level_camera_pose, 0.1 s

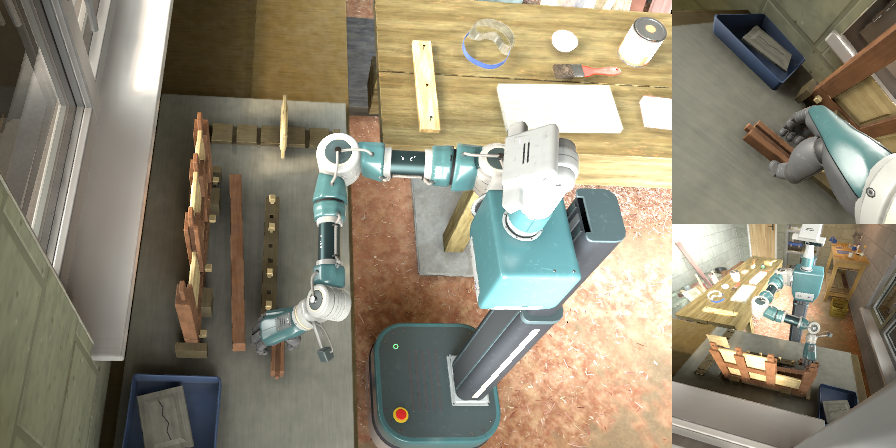R 19 1557 563, 1 100 1, -99 1 -15, 42, tips 16 18 124, 21 75 125, 4 75 125, -13 76 122, -27 76 109. Base. Camera 1615, 8 86 50, 100 -10 0
R505889391501600501401501485042t500500500i500500500m500500500r500500500l500500500 B500500500

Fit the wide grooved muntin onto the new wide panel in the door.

R505891391500600500401500485034t499504500i500497500m500495500r500495500l500495500
